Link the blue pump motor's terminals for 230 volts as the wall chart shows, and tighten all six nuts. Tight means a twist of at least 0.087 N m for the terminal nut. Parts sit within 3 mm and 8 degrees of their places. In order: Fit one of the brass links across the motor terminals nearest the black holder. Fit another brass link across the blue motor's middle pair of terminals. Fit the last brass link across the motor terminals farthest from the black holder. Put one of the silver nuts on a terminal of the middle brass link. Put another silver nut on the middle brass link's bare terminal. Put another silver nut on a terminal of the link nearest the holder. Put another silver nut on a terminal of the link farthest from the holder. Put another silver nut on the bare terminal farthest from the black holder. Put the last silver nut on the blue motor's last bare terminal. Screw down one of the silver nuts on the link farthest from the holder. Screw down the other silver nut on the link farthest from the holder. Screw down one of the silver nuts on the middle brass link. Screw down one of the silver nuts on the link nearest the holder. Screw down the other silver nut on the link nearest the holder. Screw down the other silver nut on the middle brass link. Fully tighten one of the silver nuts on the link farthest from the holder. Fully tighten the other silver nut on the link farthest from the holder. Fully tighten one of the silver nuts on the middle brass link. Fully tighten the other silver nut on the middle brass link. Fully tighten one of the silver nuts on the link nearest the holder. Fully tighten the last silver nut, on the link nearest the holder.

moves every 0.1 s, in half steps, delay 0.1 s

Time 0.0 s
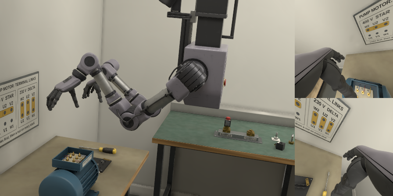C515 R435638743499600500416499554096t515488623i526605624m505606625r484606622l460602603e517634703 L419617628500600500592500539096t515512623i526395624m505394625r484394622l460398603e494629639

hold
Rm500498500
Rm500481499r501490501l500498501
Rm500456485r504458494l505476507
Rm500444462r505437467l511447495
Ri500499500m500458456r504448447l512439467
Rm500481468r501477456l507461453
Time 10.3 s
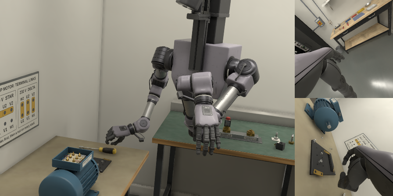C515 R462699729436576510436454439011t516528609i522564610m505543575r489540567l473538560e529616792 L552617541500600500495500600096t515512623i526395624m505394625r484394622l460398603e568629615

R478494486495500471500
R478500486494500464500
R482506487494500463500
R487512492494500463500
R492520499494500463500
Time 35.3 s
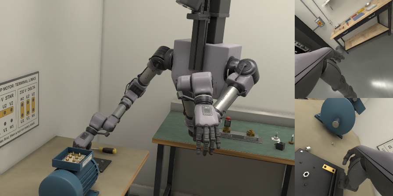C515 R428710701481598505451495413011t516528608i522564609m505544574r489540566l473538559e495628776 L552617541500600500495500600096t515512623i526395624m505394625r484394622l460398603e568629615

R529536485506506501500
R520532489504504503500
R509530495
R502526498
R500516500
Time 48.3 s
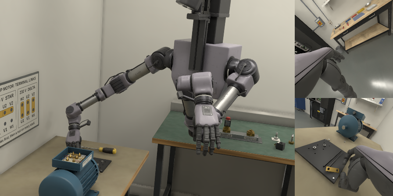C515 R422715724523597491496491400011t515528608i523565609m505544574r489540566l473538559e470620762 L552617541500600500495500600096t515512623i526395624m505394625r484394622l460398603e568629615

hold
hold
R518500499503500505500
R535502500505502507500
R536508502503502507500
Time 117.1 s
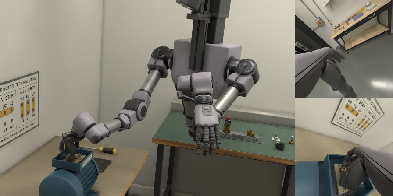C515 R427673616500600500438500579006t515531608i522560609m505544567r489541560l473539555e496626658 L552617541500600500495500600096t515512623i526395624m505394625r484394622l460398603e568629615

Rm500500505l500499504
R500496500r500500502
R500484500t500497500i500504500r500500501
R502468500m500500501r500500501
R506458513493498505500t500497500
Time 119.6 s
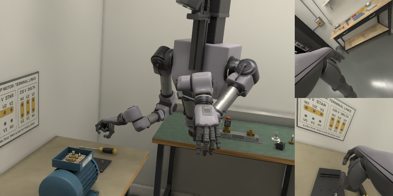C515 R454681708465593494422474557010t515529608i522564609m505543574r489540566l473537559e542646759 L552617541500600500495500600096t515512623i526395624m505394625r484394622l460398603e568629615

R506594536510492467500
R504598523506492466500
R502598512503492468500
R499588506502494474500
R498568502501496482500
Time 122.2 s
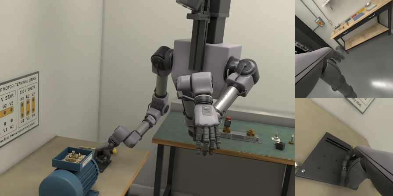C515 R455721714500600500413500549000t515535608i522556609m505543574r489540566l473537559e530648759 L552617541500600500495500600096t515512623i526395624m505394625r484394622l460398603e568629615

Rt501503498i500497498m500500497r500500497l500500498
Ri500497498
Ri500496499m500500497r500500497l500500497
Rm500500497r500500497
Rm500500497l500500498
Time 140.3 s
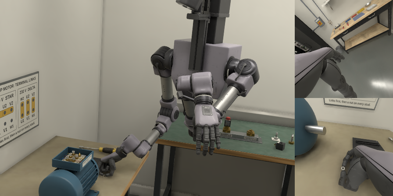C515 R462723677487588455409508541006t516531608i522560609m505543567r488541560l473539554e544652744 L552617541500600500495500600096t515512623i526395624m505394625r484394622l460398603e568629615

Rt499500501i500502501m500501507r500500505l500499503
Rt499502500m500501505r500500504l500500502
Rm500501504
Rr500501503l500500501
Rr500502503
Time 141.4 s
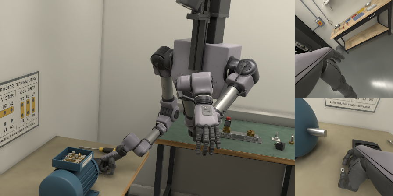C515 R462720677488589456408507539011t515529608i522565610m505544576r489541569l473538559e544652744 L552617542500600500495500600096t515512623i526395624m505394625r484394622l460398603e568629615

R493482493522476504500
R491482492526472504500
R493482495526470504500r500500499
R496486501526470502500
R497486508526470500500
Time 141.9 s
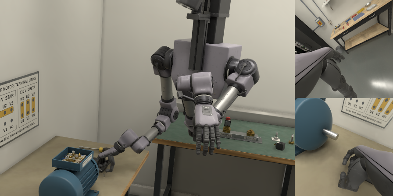C515 R460716676493596473401497516011t515529608i522565610m505544575r489540566l473538559e543652743 L552617541500600500495500600096t515512623i526395624m505394625r484394622l460398603e568629615

R498492512527472498500
R502496512525470498500
R502502511523470496500
R501508508521472495500
R500512502514480498500
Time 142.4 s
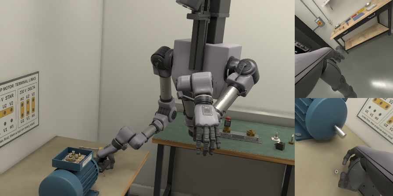C515 R461715680499600495401498488011t515529608i522565610m505544575r489540566l473538559e540653745 L552617541500600500495500600096t515512623i526395624m505394625r484394622l460398603e568629615

R500516500506490499500
hold
hold
R500500500500500500500
hold
R500502498
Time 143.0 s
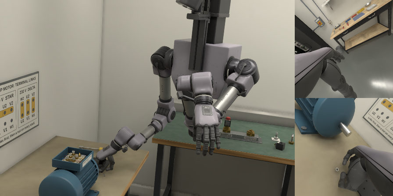C515 R461717680500600500402500481011t515529608i522565610m505544575r489540566l473538559e539653744 L552617541500600500495500600096t515512623i526395624m505394625r484394622l460398603e568629615

R502512490
R503522482
R503526484
R503526494
R502516502
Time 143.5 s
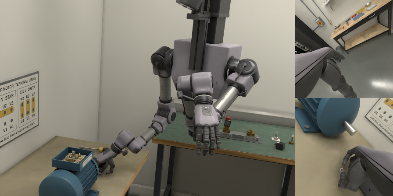C515 R461721677500600500402500481011t515529608i522565610m505544575r489540566l473538559e539654741 L552617541500600500495500600096t515512623i526395624m505394625r484394622l460398603e568629615

R500506502
hold
Rt501501500i500499500
Rt500504500i499495500
hold
Rt500504500i500496500
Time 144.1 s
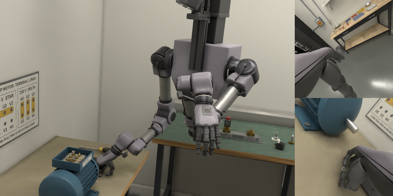C515 R461723678500600500402500481007t515531608i522561609m505544575r489540566l473538559e539654740 L552617541500600500495500600096t515512623i526395624m505394625r484394622l460398603e568629615

Ri499496500
Ri499496501
Rt500502501i500496501
Rt500503501i500496501
Rt500500499i500499500
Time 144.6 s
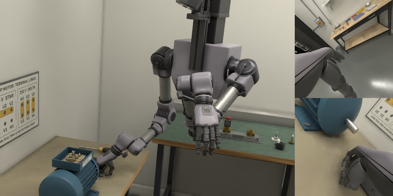C515 R461723677500600500402500481001t515534608i522556610m505544575r489540566l473538559e539654740 L552617541500600500495500600096t515512623i526395624m505394625r484394622l460398603e568629615

Rt501502498i500497497m500500497r500500498l500500498
Rt501503498r500500497
Rt501505499i500496498m500500497l500500497
Rm500500497r500500497
Rm500500497r500500497l500500498
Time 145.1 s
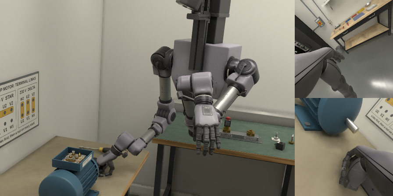C515 R461723678500600500402500481000t515535607i522555609m505544571r489540563l473538557e539654740 L552617541500600500495500600096t515512623i526395624m505394625r484394622l460398603e568629615

Rm500500497l500500498
Rm500500497r500500497l500500498
R500498500
R500492500m500500497r500501498l500501498
R500482500
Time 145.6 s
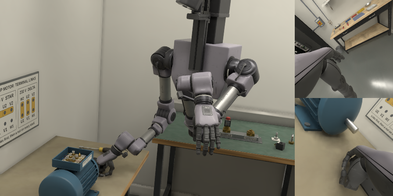C515 R461723678500600500402500481000t515535608i522555609m505544567r489540559l473538554e539654740 L552617541500600500495500600096t515512623i526395624m505394625r484394622l460398603e568629615

R498474498500498502500
R497464495497494506500m500500499r500501499l500501499
R495456493494488509500
R494450489491482515500
R491444482488478520500
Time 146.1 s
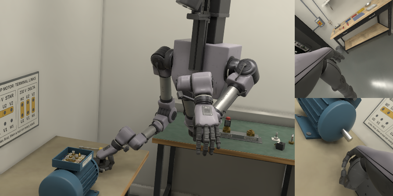C515 R460713676495600497403494475000t515535608i522555609m505544565r488542558l472539552e540653743 L552617541500600500495500600096t515512623i526395624m505394625r484394622l460398603e568629615

R489444480488476522500
R486444477490476523500
R484448475490476523500
R484448473490476525500
R485448471489476527500
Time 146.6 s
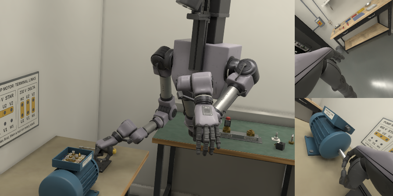C515 R456698670476596484415471456000t515535608i522555609m505544565r488542558l472539552e541651749 L552617541500600500495500600096t515512623i526395624m505394625r484394622l460398603e568629615

R483450471489476527500
R481452468489476527500
R481454468491476527500
R481454466493478527500
R479454466494478525500
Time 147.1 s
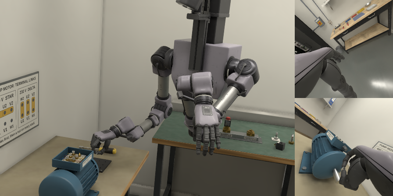C515 R450684661458585469437448442000t515535608i522555609m505544565r488542558l472539552e535650754 L552617541500600500495500600096t515512623i526395624m505394625r484394622l460398603e568629615

R478454464497478520500
R476452463501478516500
R478450462506480513500
R478452460508480512500
R478454460511478510500
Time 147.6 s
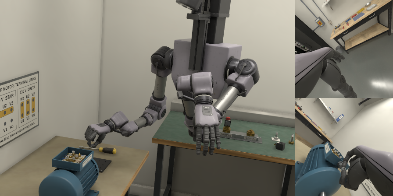C515 R444671650452578460459440431000t515535608i522555609m505544565r488542558l472539552e526651751 L552617541500600500495500600096t515512623i526395624m505394625r484394622l460398603e568629615

R478452462513478508500
R478452460516478503500
R479454458519480497500
R479452458522478491500
R482454461526478488500
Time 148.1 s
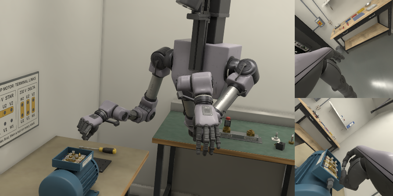C515 R438659639458582462476449417000t515535608i522555609m505544565r488542558l472539552e510653743 L552617541500600500495500600096t515512623i526395624m505394625r484394622l460398603e568629615

R486460465527476486500
R489470468525476486500
R492484472525478486500
R496496475525476486500
R501512480525474484500
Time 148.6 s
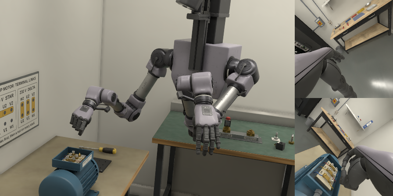C515 R436651631475594476491473404000t515535608i522555609m505544565r488542558l472539552e489649728 L552617541500600500495500600096t515512623i526395624m505394625r484394622l460398603e568629615

R501524484525476484500
R502540488523476482500
R500550490521476481500
R497552493519480485500
R497548493516482487500
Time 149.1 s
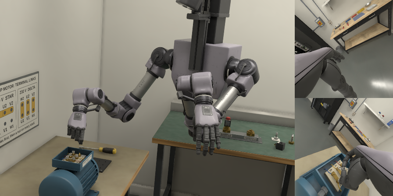C515 R437661628494600494512494401000t515535608i522555609m505544565r488542558l472539552e482645713 L552617541500600500495500600096t515512623i526395624m505394625r484394622l460398603e568629615

R501538496510490491500
R500530500505496497500
R500518502502498498500
hold
hold
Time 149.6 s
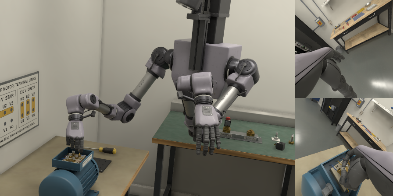C515 R437669628500600500519500402000t515535608i522555609m505544565r488542558l472539552e481644707 L552617541500600500495500600096t515512623i526395624m505394625r484394622l460398603e568629615

hold
R502504500
R502508500
R500508500
R500508500
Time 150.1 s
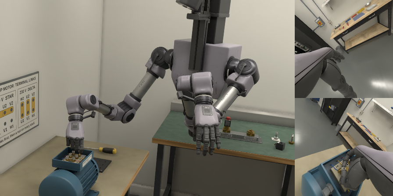C515 R437670628500600500519500402000t515535608i522555609m505544565r488542558l472539552e482644707 L552617541500600500495500600096t515512623i526395624m505394625r484394622l460398603e568629615

R500506500
R500506500
R500506500
R500506500
R500508500
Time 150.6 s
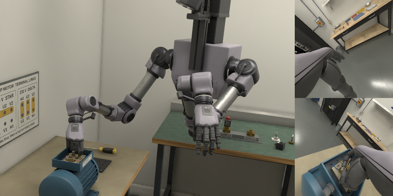C515 R437672627500600500519500402000t515535608i522555609m505544565r488542558l472539552e482645707 L552617541500600500495500600096t515512623i526395624m505394625r484394622l460398603e568629615

R500506500
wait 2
Rt500502499i500498499
Rt500499500i500499500
Ri500501500
Rt500499500
Rt500499500i500501500
Rt500498500i500502500
Rt500497500i500504500
Rt500498500
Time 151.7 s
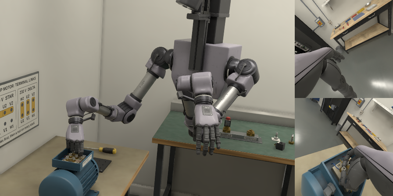C515 R437673627500600500519500402003t515533608i522557610m505544565r488542558l472539552e483645707 L552617541500600500495500600096t515512623i526395624m505394625r484394622l460398603e568629615

Ri500503500m500499504r500499503l500499503
Rm500500506r500499505l500499505
Rt500501500m500500506r500498506
R500498500m500500505r500499505l500499504
R500496500m500500504l500499503
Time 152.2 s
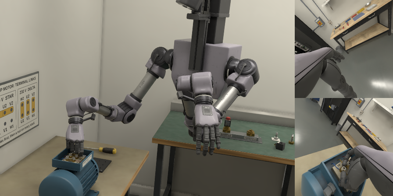C515 R437673627500600500519500402006t515531608i522561610m505544571r489540563l473538557e483645707 L552617541500600500495500600096t515512623i526395624m505394625r484394622l460398603e568629615

R500494500r500500502
R500482500
R500460500r500500501
R498448500
R498448500
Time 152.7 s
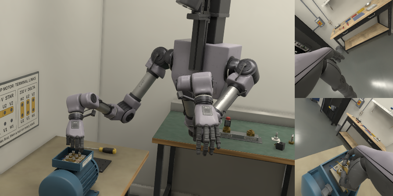C515 R437666627500600500519500402005t515532608i522561610m505544574r489540566l473537559e481644707 L552617541500600500495500600096t515512623i526395624m505394625r484394622l460398603e568629615

R500462500
hold
hold
R500500500
hold
R500500500t500499501i500502502m500500501
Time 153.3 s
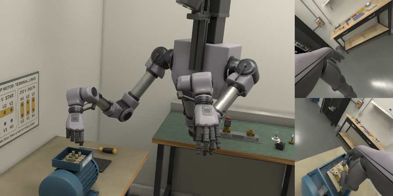C515 R437660627500600500519500402005t515532608i522561610m505544574r489540566l473537559e479642707 L552617541500600500495500600096t515512623i526395624m505394625r484394622l460398603e568629615

Rt500492509i501510511m500501512
Rt500478516i502527516m500509532
Rt500465514i503537512m500537547
Rt501467507i503532504m500559538
Rt501477500i502516499m500547519
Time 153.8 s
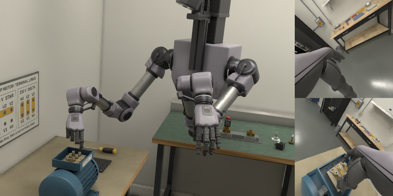C515 R437660627500600500519500402044t515512624i524587626m505553607r489540566l473537559e479642707 L552617541500600500495500600096t515512623i526395624m505394625r484394622l460398603e568629615

Rt500489498i501506498m500529502
Rm500512499
hold
Rm500503500
R500498500 L500498500
